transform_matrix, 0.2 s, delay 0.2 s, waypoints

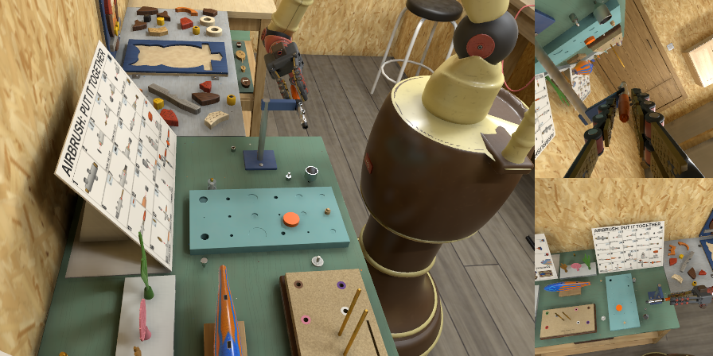R 438 -15 171, -5 100 0, -88 -4 48, 22. Base. Camera 634 854 713, -13 -72 -68, -99 9 10
matrix: -0.480 -0.876 -0.048 0.438 -0.026 -0.040 0.999 -0.015 -0.877 0.480 -0.004 0.171; gripper: 0.022
base: 0.000 0.000 0.000

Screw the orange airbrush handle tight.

matrix: 0.028 -0.998 -0.048 0.438 -0.002 -0.048 0.999 -0.014 -1.000 -0.028 -0.003 0.170; gripper: 0.011
base: 0.000 -0.001 0.000
